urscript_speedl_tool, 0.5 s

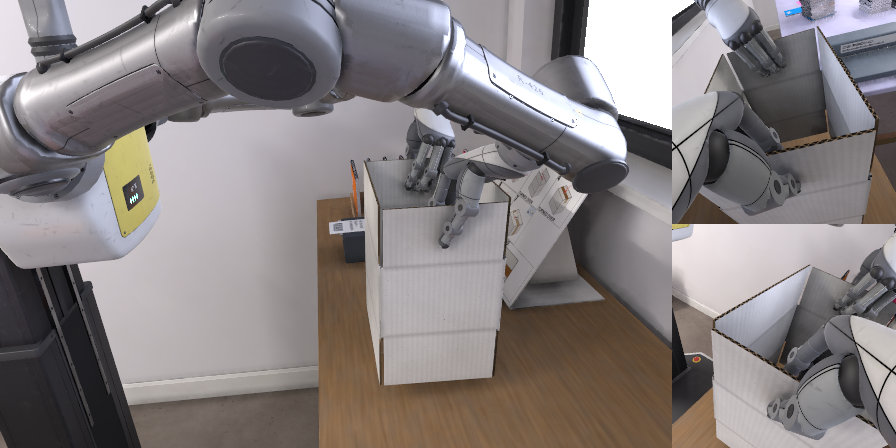R 123 287 622, -36 93 -9, -25 -1 97, 0, tips 17 42 134, 25 58 135, 6 55 135, -11 52 131. L 114 287 864, -36 93 -10, -26 0 97, 0, tips 17 -43 133, 23 -56 136, 7 -59 134, -11 -63 131. Base. Camera 1365, -3 38 92, 100 9 0

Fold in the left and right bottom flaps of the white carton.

speedl(in_tool([-0.016, 0.004, 0.029, 0.00, 0.00, 0.00]), a=5) # right
rq_move(255) # right
set_thumb([0.008, -0.050, 0.022]) # right
set_index([0.005, 0.031, 0.013]) # right
set_middle([0.000, 0.015, 0.008]) # right
set_ring([-0.001, 0.007, 0.003]) # right
speedl(in_tool([-0.015, 0.003, 0.028, 0.00, 0.00, 0.00]), a=5) # left
rq_move(255) # left
set_thumb([0.004, 0.049, 0.021]) # left
set_index([0.003, -0.031, 0.013]) # left
set_middle([0.001, -0.016, 0.007]) # left
set_ring([0.000, -0.006, 0.001]) # left
set_base([0.000, 0.000, 0.000])
